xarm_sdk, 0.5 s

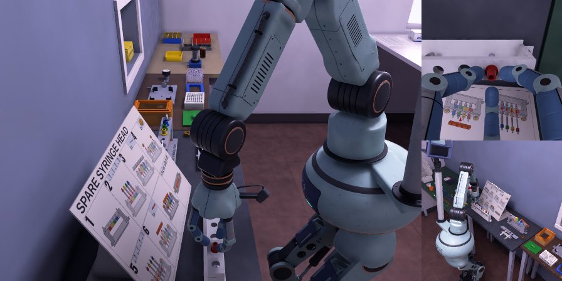R 355 286 909, 0 0 -100, 52 85 0, 22, tips 0 -19 146, 16 10 147, -16 10 147. Base. Camera 401 823 1452, -5 -87 -49, -100 5 1
arm.set_servo_cartesian([355.4, 285.8, 909.3, -179.8, 0.0, 148.4])
arm.set_gripper_position(134)
arm.move_thumb(0.0, -19.1, 146.4)
arm.move_index(16.5, 9.9, 146.8)
arm.move_middle(-16.5, 9.8, 146.6)
base.move(0.0, 0.0, 0.0)

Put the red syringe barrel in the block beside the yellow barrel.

arm.set_servo_cartesian([355.9, 285.5, 898.1, -180.1, 0.0, 148.4])
arm.set_gripper_position(124)
arm.move_thumb(0.0, -17.2, 146.3)
arm.move_index(14.5, 8.5, 146.7)
arm.move_middle(-14.5, 8.3, 146.6)
base.move(-0.2, 0.2, 0.0)
